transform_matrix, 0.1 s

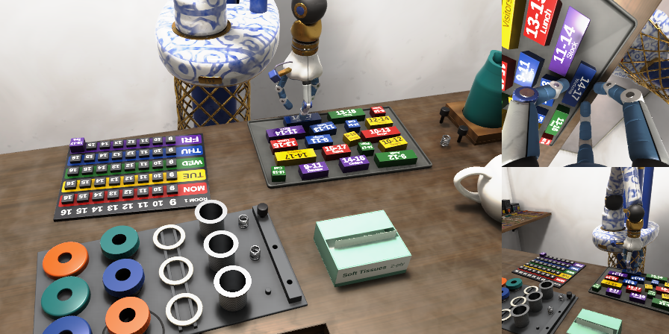R 303 261 52, 1 0 -100, -98 -22 -1, 39, tips 0 -36 146, 20 11 147, -20 12 147. Base. Camera 1272 171 706, -75 -2 -66, -4 100 1
matrix: 0.216 -0.976 0.008 0.303 -0.976 -0.216 -0.005 0.261 0.006 -0.007 -1.000 0.052; gripper: 0.039; thumb: 0.000 -0.036 0.146; index: 0.020 0.011 0.147; middle: -0.020 0.012 0.147
base: 0.000 0.000 0.000

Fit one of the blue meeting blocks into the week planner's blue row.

matrix: 0.250 -0.968 0.015 0.301 -0.968 -0.250 0.001 0.267 0.002 -0.014 -1.000 0.046; middle: -0.020 0.011 0.147
